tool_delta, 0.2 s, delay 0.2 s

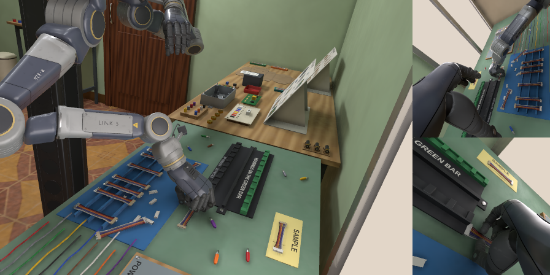R 30 495 587, 2 100 -1, 93 -2 -35, 3, tips 17 35 106, 18 59 107, 7 45 63, -10 42 57, -22 41 51. L -92 172 941, 6 97 -25, -24 26 94, 96, tips 15 12 123, 21 -106 124, 4 -106 125, -13 -107 122, -28 -104 102. Base. Camera 490, 5 44 90, 99 -12 0

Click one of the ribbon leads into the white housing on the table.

R509499504500500500497t503520488i504482488m500500500r499500500l500500500 L500499500 B500500500
